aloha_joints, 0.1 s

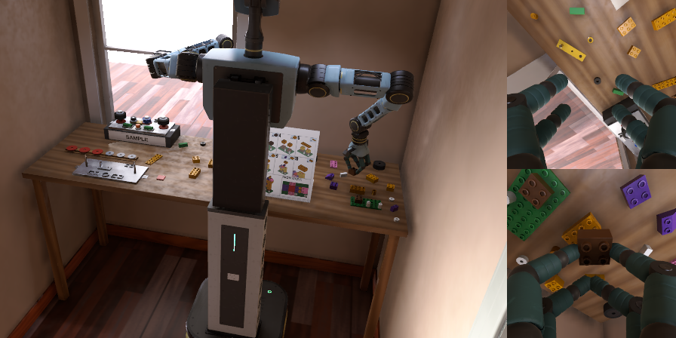R joints 34 98 -86 121 51 -43 -6, 273 -438 914, 11 -10 -99, 64 76 0, 24, tips 19 -17 130, 19 23 131, -19 4 125, -19 -6 126. L joints 65 49 -62 110 78 -104 18, 449 199 1125, 0 0 -100, -79 61 0, 47, tips 19 31 131, 19 -32 131, -19 -31 131, -19 31 131. Torso joints 863. Base. Camera -1526 -274 1904, 85 14 -50, 18 -98 5
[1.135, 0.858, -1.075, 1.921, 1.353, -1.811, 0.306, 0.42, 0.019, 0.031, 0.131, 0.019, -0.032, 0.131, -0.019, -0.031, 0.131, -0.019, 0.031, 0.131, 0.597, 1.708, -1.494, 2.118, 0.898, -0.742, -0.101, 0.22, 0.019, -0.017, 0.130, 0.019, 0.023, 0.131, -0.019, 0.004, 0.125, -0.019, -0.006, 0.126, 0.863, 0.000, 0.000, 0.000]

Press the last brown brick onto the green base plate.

[1.135, 0.857, -1.075, 1.920, 1.352, -1.812, 0.306, 0.42, 0.019, 0.031, 0.131, 0.019, -0.032, 0.131, -0.019, -0.031, 0.131, -0.019, 0.031, 0.131, 0.472, 1.819, -1.547, 2.038, 0.949, -0.439, -0.605, 0.09, 0.019, 0.013, 0.113, 0.020, -0.025, 0.098, -0.019, -0.024, 0.103, -0.019, 0.023, 0.104, 0.863, 0.000, 0.000, 0.000]
